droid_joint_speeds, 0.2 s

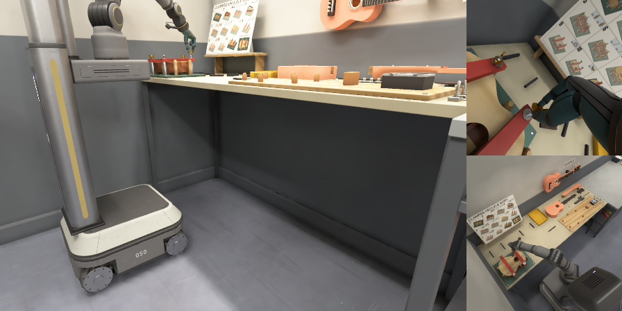R joints -41 27 -20 97 -2 21 18, 548 208 938, 0 -1 -100, 99 17 0, 4, tips 13 28 104, 13 50 105, 6 38 52. Torso joints 526. Base. Camera -286 -1228 877, 58 74 -32, 78 -62 -1

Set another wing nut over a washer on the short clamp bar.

[0.00, 0.00, 0.00, 0.00, 0.00, 0.00, 0.00, 1.00, 0.000, 0.000, 0.000, 0.000, 0.000, 0.000, 0.000, 0.000, 0.000, 0.000, 0.000, 0.000, 0.00]
